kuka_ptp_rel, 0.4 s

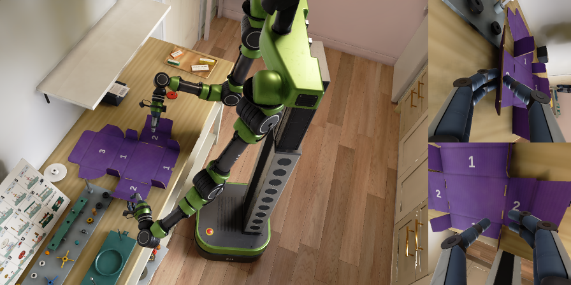R joints -1 2 102 55 -92 98, 499 -86 990, 11 26 -96, 0 -97 -26, 30, tips 0 -25 146, 12 23 147, -12 23 147. L joints 36 21 38 85 -107 33, 551 283 905, 53 -68 -52, -13 -66 74, 5, tips 0 13 145, 12 -9 147, -12 -9 147. Torso joints 771. Base. Camera 286 1043 2434, -5 -59 -80, -99 -4 9

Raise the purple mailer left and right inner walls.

R: PTP_REL {A1 16.05, A2 -6.01, A3 0.54, A4 11.40, A5 -2.72, A6 -16.00}
R: GRIP(30.2)
L: PTP_REL {A1 -0.31, A2 -4.76, A3 7.28, A4 1.90, A5 1.80, A6 2.79}
L: GRIP(0.0)
L: SET_thumb({thumb_x 0.0, thumb_y -5.0, thumb_z -1.8})
L: SET_index({index_x 0.0, index_y 4.0, index_z -1.7})
L: SET_middle({middle_x 0.0, middle_y 4.3, middle_z -1.4})
